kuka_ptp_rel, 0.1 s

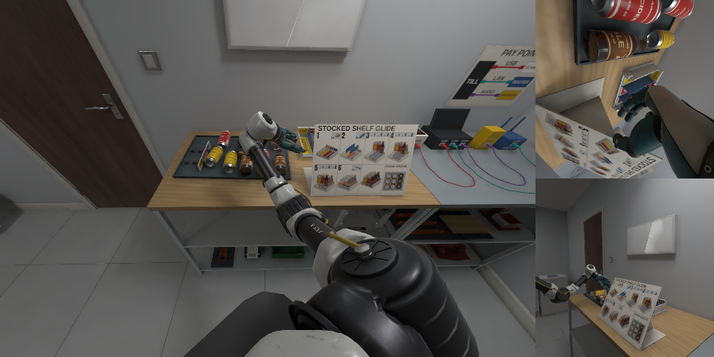R joints 41 23 74 -35 -104 -34, 443 -555 176, -65 -66 -38, 74 -44 -51, 27, tips 15 26 124, 24 68 125, 6 68 126, -10 40 66, -21 39 60. Torso joints 357. Base. Head -40 43. Camera 70 -58 602, 54 -47 -70, -64 -77 2

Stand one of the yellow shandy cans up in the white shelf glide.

PTP_REL {A1 0.81, A2 -0.31, A3 -2.70, A4 -1.89, A5 0.47, A6 1.01}
GRIP(27.6)
